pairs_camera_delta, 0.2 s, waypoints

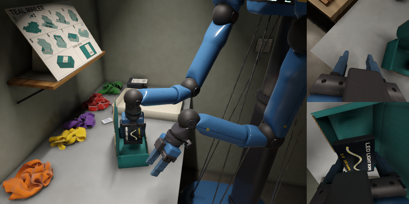R -97 146 1017, -7 72 69, -99 2 -13, 84. L -2 238 797, -55 80 25, -29 -46 84, 50. Base. Camera 1548, 1 -87 -48

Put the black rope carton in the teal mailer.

R: position x=-4 y=+15 z=+7 grip=-3 | L: position x=+0 y=+0 z=-1 | base forward=+0 left=+0 turn_left=+0.0
